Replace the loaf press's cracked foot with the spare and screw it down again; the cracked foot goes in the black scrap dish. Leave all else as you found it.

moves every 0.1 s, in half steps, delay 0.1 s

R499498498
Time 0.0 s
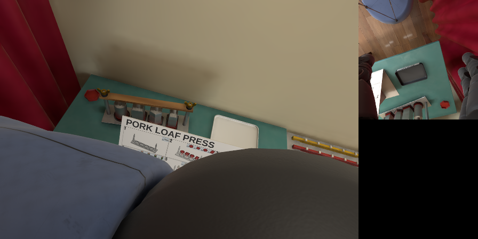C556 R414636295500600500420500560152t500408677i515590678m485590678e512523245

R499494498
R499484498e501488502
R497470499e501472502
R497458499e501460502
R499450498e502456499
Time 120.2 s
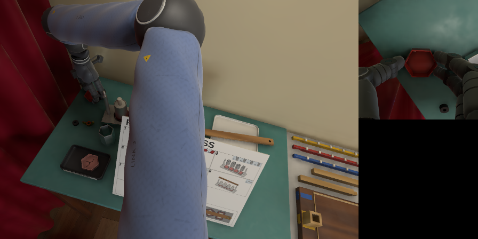C556 R434692403500600500573500431051t500464676i515536678m485538678e505558332

R499476498
R503452498
R517428497500506500500
R532416496500512500500
R549410497500518500500
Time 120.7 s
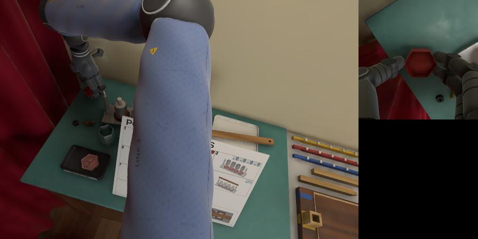C556 R438679403500600501570500428050t500464676i515535678m485538678e510549330

R562414495498520501500
R571422492498524501500
R580434487499526498500
R586454481499530498500e570476478
R587472475497532499500e575486478
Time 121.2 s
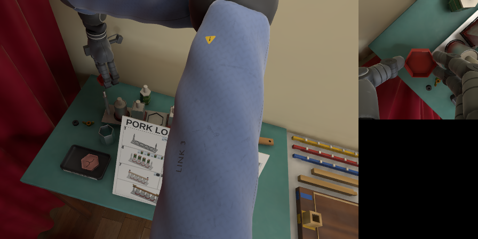C556 R455662401500600501555501416050t500464676i515535678m485538678e525540324

R592484471497534499500e582496478
R594488467499536498500e587500475
R591488462499536498500e589500470
R587488455499536498500e588504468
R584490450500536500500e588502464
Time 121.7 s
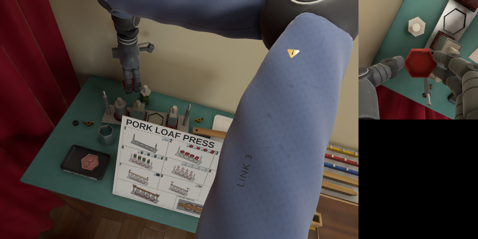C556 R480658392500600501525501403050t500464676i515535678m485538678e549537317

R584500445498534501500
R578520444497532499500
R569542444497530499500
R550568455499522498500
R533584470499516498500e535550501
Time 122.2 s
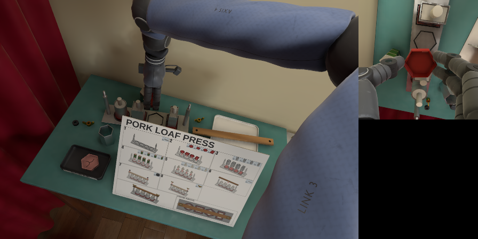C556 R502666377500600501494500400050t500464676i515535678m485538678e576542306

R514586485
R503576494
R498560497500500500500
R498540497
R498520497
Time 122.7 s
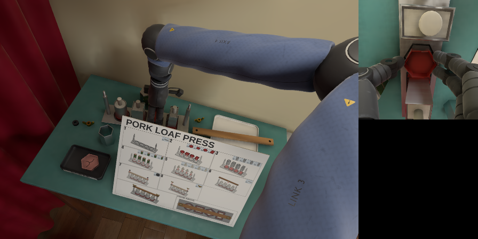C556 R504684376500600500490500400050t500464676i515535678m485538678e577552309

hold
hold
R497496499
hold
R497498499500506500500
R499500498500510500500
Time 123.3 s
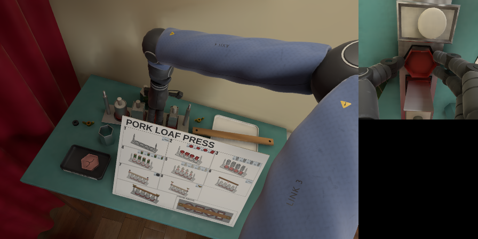C556 R504686375500600500489500401050t500464676i515535678m485538678e578554309

R499502498
R497504499
R497506499
R497508499
R499506498
